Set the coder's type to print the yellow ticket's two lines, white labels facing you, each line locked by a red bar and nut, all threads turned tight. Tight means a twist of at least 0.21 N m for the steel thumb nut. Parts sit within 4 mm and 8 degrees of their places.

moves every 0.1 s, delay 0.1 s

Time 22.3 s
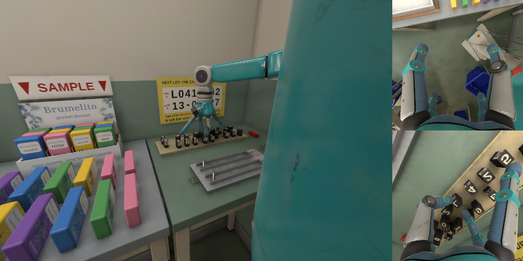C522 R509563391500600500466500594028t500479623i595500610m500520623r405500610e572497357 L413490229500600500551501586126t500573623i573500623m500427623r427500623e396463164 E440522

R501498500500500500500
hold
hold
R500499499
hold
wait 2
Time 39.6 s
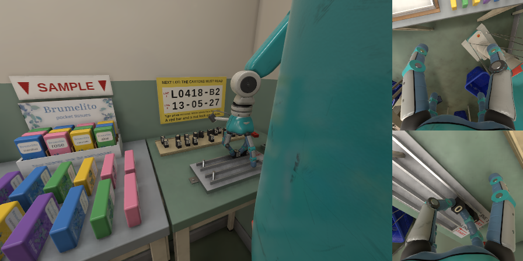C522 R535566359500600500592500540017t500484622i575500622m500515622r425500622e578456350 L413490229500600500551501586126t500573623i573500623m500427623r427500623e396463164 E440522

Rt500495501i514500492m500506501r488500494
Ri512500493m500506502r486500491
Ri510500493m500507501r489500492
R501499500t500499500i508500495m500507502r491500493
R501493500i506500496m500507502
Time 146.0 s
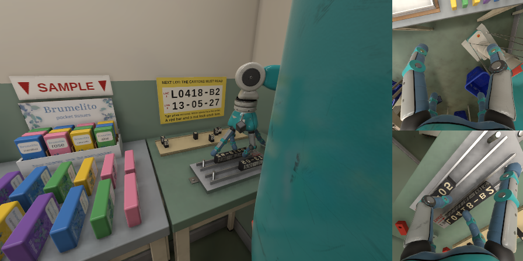C522 R534562359500600500460500591031t500478623i594500610m500522623r407500611e602507335 L413490229499600500551501586126t500573623i573500623m500427623r427500623e396463164 E440522

R495499557r498500498
R495499557
R495498557r498500498
R494499557r498500498
R494499557r498500498
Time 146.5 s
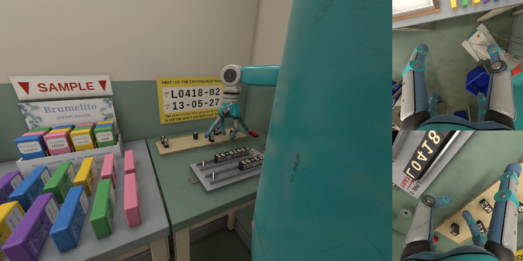C522 R531562390500600500460500591032t500478623i594500610m500523623r409500613e589506347 L413490229499600500551501586126t500573623i573500623m500427623r427500623e396463164 E440522

R495499556501499500500r498500498
R496498549
R496499540
R497500528r496500497
R499499517
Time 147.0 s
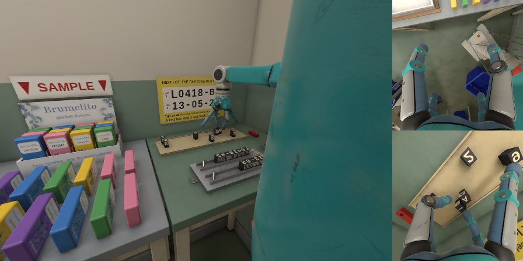C522 R529562415500600500459500591032t500478623i594500610m500523623r410500614e570506355 L413490229499600500551501586126t500573623i573500623m500427623r427500623e396463164 E440522

R500499507
Rr497500497
Rr497500497
Rr497500497
hold
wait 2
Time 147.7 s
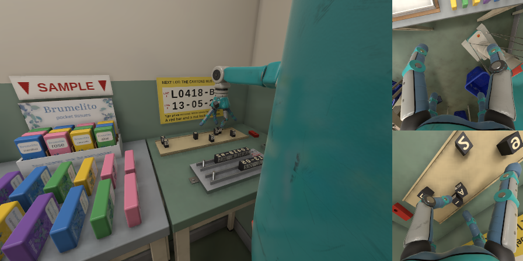C522 R529562417501600501459500591032t500478623i594500610m500523623r407500612e568506356 L413490229500600500551501586126t500573623i573500623m500427623r427500623e396463164 E440522

hold
R502501500500501501500
R502504500
R502507499
R501509499
R501509499
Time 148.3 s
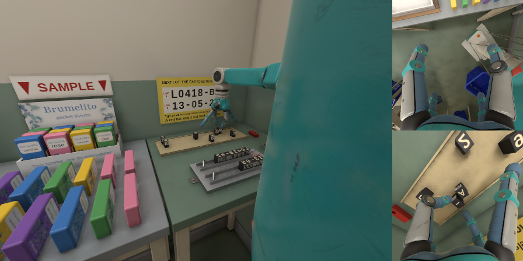C522 R529564417500600501460499592032t500478623i594500610m500523623r407500611e569507355 L413490229500600500551501586126t500573623i573500623m500427623r427500623e396463164 E440522

R500506500
hold
hold
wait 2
R501499499t500503500i502500498m500497500
Rt500504500m500496500
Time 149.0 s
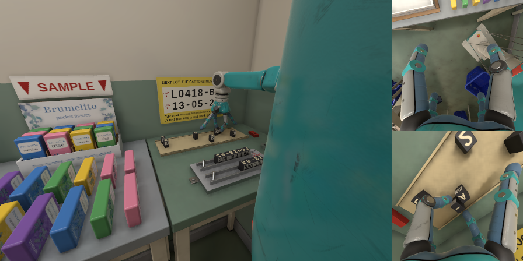C522 R529567417500600500460499591032t500478623i594500610m500523623r407500611e568508355 L413490229500600500551501586126t500573623i573500623m500427623r427500623e396463164 E440522

hold
Rt500504500m500496500
Rt500502499m500496498r497500497
Rt500511495i501500499m500483492r499500499
Rt500502499i502500498m500496498r497500497
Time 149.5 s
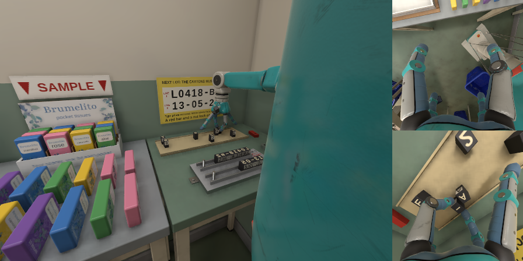C522 R529567416500600501460499592020t500483622i594500611m500517622r407500612e568508355 L413490229500600500551501586126t500573623i573500623m500427623r427500623e396463164 E440522

Rt500511495i501500499m500485493r498500499
Rt500519489i499500501m500475484r501500500
Rt500523485i496500503m500470478r503500503
R500497500t500521486i495500504m500472480r505500504
R500492500t500520488i495500504m500473482r505500504
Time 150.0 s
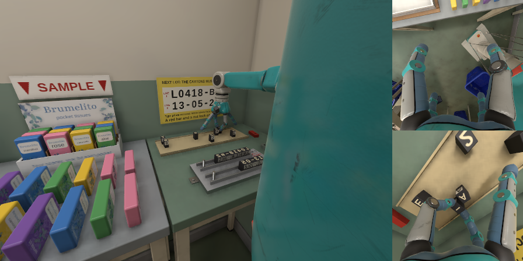C522 R529567416500600500460499592016t500485622i591500613m500514621r409500613e568508355 L413490229500600500551501586126t500573623i573500623m500427623r427500623e396463164 E440522

R501485500t500519489i495500503m500474483r506500504
R501481499i497500502
R501481498t500518489i498500501r504500502
R501485494i496500502m500475484r504500503
R501490487t500517490m500476485r505500503
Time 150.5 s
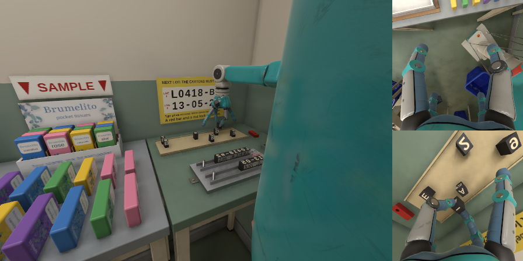C522 R529559416500600501460499592016t500485622i585500617m500515621r417500618e571505356 L413490229500600500551501586126t500573623i573500623m500427623r427500623e396463164 E440522

R501495475t500516490i496500502r504500502
R502498464i496500502m500477486r500500499
R503499452t500516491i496500502r501500500
R503498444i496500502r502500501
R503498441i497500501r505500502
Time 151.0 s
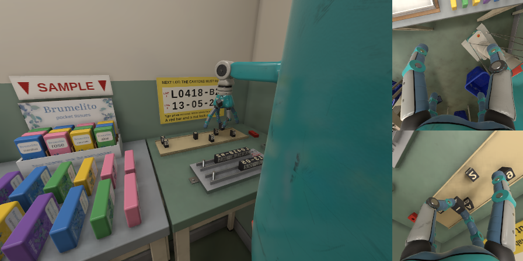C522 R530558397500600501460499591016t500485622i578500621m500515621r420500620e587504349 L413490229500600500551501586126t500573623i573500623m500427623r427500623e396463164 E440522

R503499441499500499500
R503500441t500515491i498500501m500478487
R502499441
R502499441m500479487
R503499442
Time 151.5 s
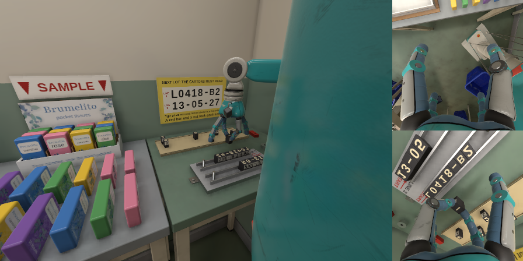C522 R531558365500600501459500591016t500485622i575500622m500515621r425500622e599505339 L413490229500600500551501586126t500573623i573500623m500427623r427500623e396463164 E440522

R502499449
R502499458
R501499471
R501499482
R500499492
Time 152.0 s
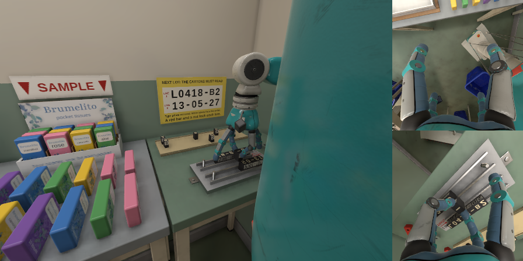C522 R531558343500600500460500591016t500485622i575500622m500515621r425500622e603507334 L413490229500600500551501586126t500573623i573500623m500427623r427500623e396463164 E440522

hold
R500499500
hold
Ri507500496r493500497
Ri514500492r484500491
Ri516500490r484500491
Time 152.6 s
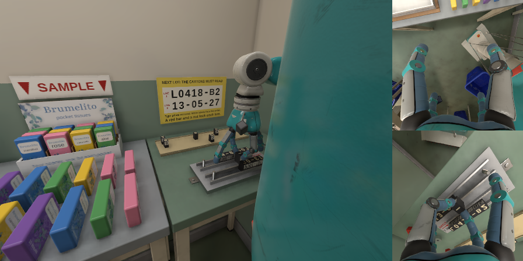C522 R531558341500600500459500591016t500485622i578500621m500515621r422500620e603507334 L413490229500600500551501586126t500573623i573500623m500427623r427500623e396463164 E440522

Ri515500490r486500490
Ri512500490r491500492
hold
Ri504500496r495500495
Ri505500495
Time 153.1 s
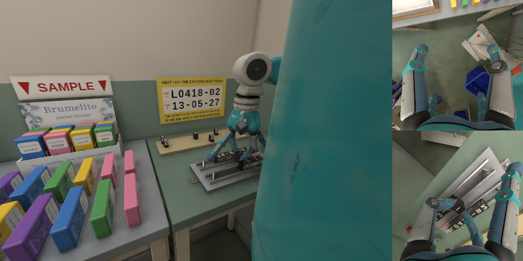C522 R531558341500600500459500591016t500485622i596500609m500515621r407500611e603507334 L413490229500600500551501586126t500573623i573500623m500427623r427500623e396463164 E440522

hold
hold
R501501499
R501504499
R500508499
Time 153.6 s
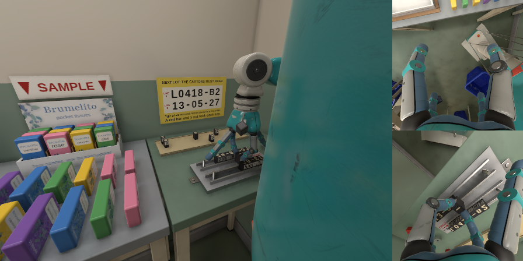C522 R531559341500600500459500591016t500485622i599500606m500515621r406500610e603507334 L413490229500600500551501586126t500573623i573500623m500427623r427500623e396463164 E440522

R500511499
R500513500
R501513500
R502509500
R502505501
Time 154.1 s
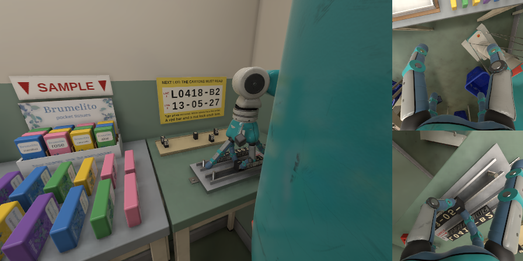C522 R532566341500600500459500591016t500485622i599500606m500515621r406500610e603510333 L413490229500600500551501586126t500573623i573500623m500427623r427500623e396463164 E440522

R502502500
R501501500
hold
hold
Rt500511494i501500499m500484491r496500497
Rt500504498m500494497r498500499
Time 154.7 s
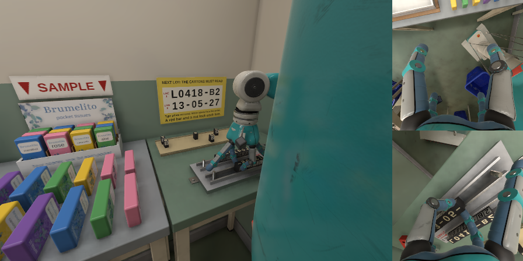C522 R532567341500600500459500591016t500485622i599500606m500515621r406500610e604510332 L413490229500600500551501586126t500573623i573500623m500427623r427500623e396463164 E440522

Rt500499500i500500499m500501500r501500500
Rt500498500m500502500
Rt500497500m500503500
Ri501500499m500502500
hold
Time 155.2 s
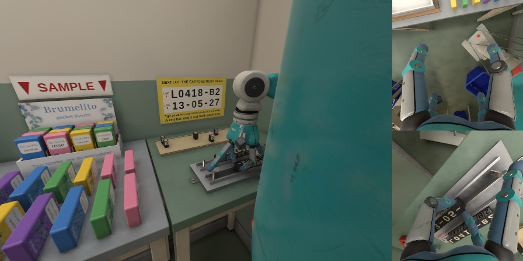C522 R532567341500600500459500591023t500482622i597500608m500518622r409500613e604510332 L413490229500600500551501586126t500573623i573500623m500427623r427500623e396463164 E440522

hold
R500498499r496500497
R500492499
R500487501r496500496
R499487506t500498501i501500499m500501501
R497491514t500497501i499500500m500502501
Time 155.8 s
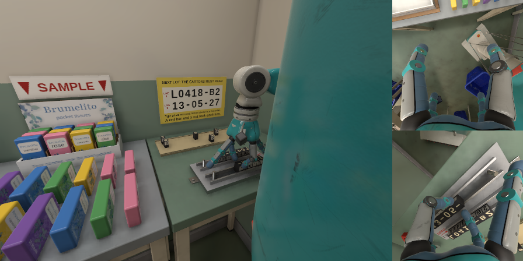C522 R532563342500600500459500591024t500481622i597500607m500519622r407500611e603509333 L413490229499600500551501586126t500573623i573500623m500427623r427500623e396463164 E440522

R493495527t500497501m500503501r497500497
R490498539
R486499551i501500499r497500497
R483499559t500499500
R483499563500499500500i502500498
